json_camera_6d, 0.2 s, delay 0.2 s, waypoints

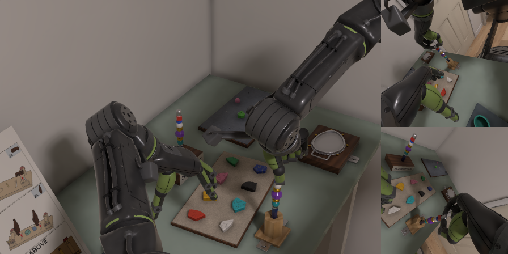R 172 89 965, 23 79 57, 18 -61 77, 2, tips 18 32 106, 20 53 107, 6 44 64, -11 42 58, -22 41 52. L -13 139 939, 5 82 56, -90 28 -33, 96, tips 15 12 123, 21 -106 124, 4 -106 125, -13 -107 122, -28 -104 102. Base. Camera 789, -3 -82 -57
{"right": {"position": [0.172, 0.089, 0.965], "rotation": [-0.957, 0.081, 0.280, 0.175, -0.609, 0.774], "gripper": 0.002, "thumb": [0.018, 0.032, 0.106], "index": [0.020, 0.053, 0.107], "middle": [0.006, 0.044, 0.064], "ring": [-0.011, 0.042, 0.058], "little": [-0.022, 0.041, 0.052]}, "left": {"position": [-0.013, 0.139, 0.939], "rotation": [0.431, 0.493, -0.756, -0.901, 0.281, -0.331], "gripper": 0.096, "thumb": [0.015, 0.012, 0.123], "index": [0.021, -0.106, 0.124], "middle": [0.004, -0.106, 0.125], "ring": [-0.013, -0.107, 0.122], "little": [-0.028, -0.104, 0.102]}, "base": [0.000, 0.000, 0.000]}

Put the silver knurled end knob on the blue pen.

{"right": {"position": [0.172, 0.093, 0.959], "rotation": [-0.510, -0.298, 0.807, 0.840, -0.372, 0.394], "gripper": 0.001, "thumb": [0.020, 0.033, 0.105], "index": [0.020, 0.050, 0.106], "middle": [0.006, 0.045, 0.065], "ring": [-0.010, 0.042, 0.057], "little": [-0.021, 0.041, 0.053]}, "left": {"position": [-0.012, 0.139, 0.939], "rotation": [0.435, 0.492, -0.754, -0.899, 0.281, -0.336], "gripper": 0.096, "thumb": [0.015, 0.012, 0.123], "index": [0.021, -0.106, 0.124], "middle": [0.004, -0.106, 0.125], "ring": [-0.013, -0.107, 0.122], "little": [-0.028, -0.104, 0.102]}, "base": [0.001, 0.000, 0.000]}
